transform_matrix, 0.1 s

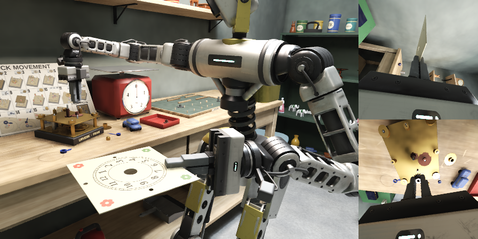R 334 -513 160, 0 0 -100, -93 -37 0, 13. L 486 171 170, 86 -50 0, 0 0 100, 1. Base. Camera 778 463 370, -70 -67 -27, -70 72 3
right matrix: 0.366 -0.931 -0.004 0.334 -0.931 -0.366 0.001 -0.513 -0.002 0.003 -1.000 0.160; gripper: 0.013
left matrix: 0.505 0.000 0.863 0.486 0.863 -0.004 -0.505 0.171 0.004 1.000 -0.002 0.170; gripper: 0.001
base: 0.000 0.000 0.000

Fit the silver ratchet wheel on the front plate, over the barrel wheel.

right matrix: 0.367 -0.930 -0.004 0.334 -0.930 -0.367 0.000 -0.513 -0.002 0.003 -1.000 0.155; gripper: 0.000
left matrix: 0.504 -0.007 0.863 0.486 0.863 -0.001 -0.504 0.171 0.004 1.000 0.006 0.171; gripper: 0.000
